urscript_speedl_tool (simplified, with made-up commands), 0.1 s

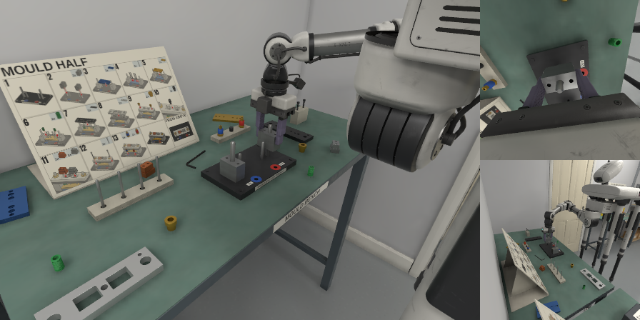R 92 338 709, -1 100 0, 73 1 -68, 56. Base. Camera 418, 2 51 86, 100 -4 0

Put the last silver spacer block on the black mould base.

speedl(in_tool([0.001, -0.003, 0.077, 0.00, 0.00, 0.00]), a=5)
rq_move(149)
set_base([0.000, 0.000, 0.00])
